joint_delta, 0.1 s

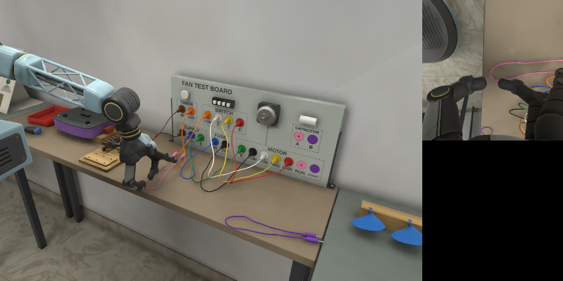R joints -49 94 -66 130 -64 -66 101, 532 -126 28, 12 -15 -98, 98 -12 14, 21, tips 0 -24 157, 30 125 157, 0 21 160, -30 122 159. Torso joints 647. Camera -171 -590 601, 84 29 -45, 34 -94 2

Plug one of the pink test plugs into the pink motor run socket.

R503508517490515512504501t500500500i500500500m500500500r500503497
